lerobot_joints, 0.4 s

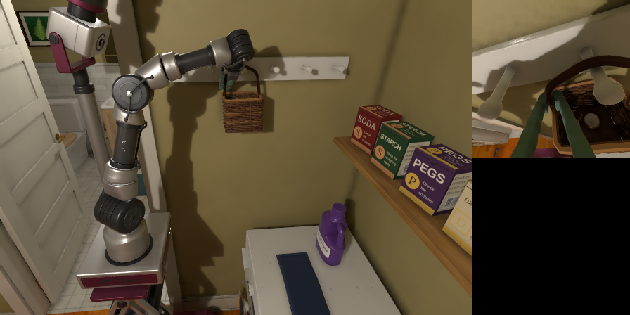R joints 123 -14 125 67 64 103 -75, 419 319 767, -15 76 -64, 99 10 -11, 6. Torso joints 368. Camera 371 -710 1048, 8 86 -51, 100 -9 0
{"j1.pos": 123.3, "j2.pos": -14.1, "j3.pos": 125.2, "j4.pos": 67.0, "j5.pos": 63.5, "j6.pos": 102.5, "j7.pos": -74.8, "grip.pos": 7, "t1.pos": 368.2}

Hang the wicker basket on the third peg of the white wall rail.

{"j1.pos": 123.5, "j2.pos": -14.2, "j3.pos": 125.2, "j4.pos": 67.1, "j5.pos": 63.7, "j6.pos": 102.8, "j7.pos": -75.0, "grip.pos": 30, "t1.pos": 368.3}
